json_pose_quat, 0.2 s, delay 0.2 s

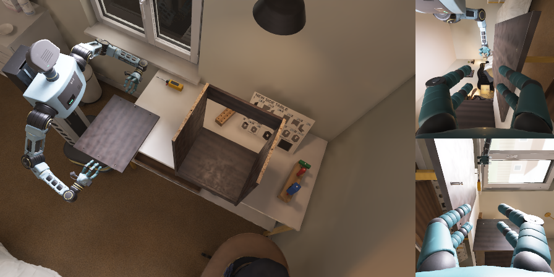R 354 -323 829, 25 97 0, -1 0 100, 45, tips 19 -31 131, 19 30 131, -19 31 131, -19 -31 131. L 320 247 829, -7 -100 0, 0 0 -100, 45, tips 19 31 131, 19 -30 131, -19 -30 131, -19 31 131. Base. Camera 1026 -656 2448, -4 41 -91, 96 28 8
{"right": {"position": [0.354, -0.323, 0.829], "rotation": [0.090, 0.086, 0.701, 0.702], "gripper": 0.045, "thumb": [0.019, -0.031, 0.131], "index": [0.019, 0.030, 0.131], "middle": [-0.019, 0.031, 0.131], "ring": [-0.019, -0.031, 0.131]}, "left": {"position": [0.320, 0.247, 0.829], "rotation": [0.025, -0.025, -0.707, 0.707], "gripper": 0.045, "thumb": [0.019, 0.031, 0.131], "index": [0.019, -0.030, 0.131], "middle": [-0.019, -0.030, 0.131], "ring": [-0.019, 0.031, 0.131]}, "base": [0.000, 0.000, 0.000]}

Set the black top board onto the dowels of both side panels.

{"right": {"position": [0.360, -0.320, 0.762], "rotation": [0.090, 0.087, 0.701, 0.702], "thumb": [0.019, -0.031, 0.132], "index": [0.019, 0.031, 0.131], "ring": [-0.019, -0.030, 0.131]}, "left": {"position": [0.324, 0.240, 0.762]}}
